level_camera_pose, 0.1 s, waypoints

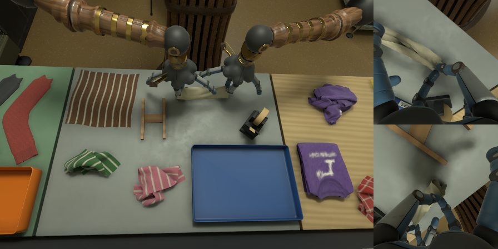R 26 729 458, 9 99 6, 17 -7 98, 0, tips 0 3 170, 139 0 161, -1 20 179, -140 0 160. L 232 739 482, -9 100 1, 17 0 99, 0, tips 0 15 179, 140 0 161, 0 0 168, -140 0 161. Base. Camera 800, 6 93 37, 100 -7 0
R506682364509599506517493598000t500500500i500500500m500500500r500500500 L558685371491600501517500599000t500500500i500500500m500500500r500500500 B500500500

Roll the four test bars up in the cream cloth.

R507684367t500507494i501500499m501487493r500499500 L558688374492600503517499599001t500493496m500510492r499500500 B500499500
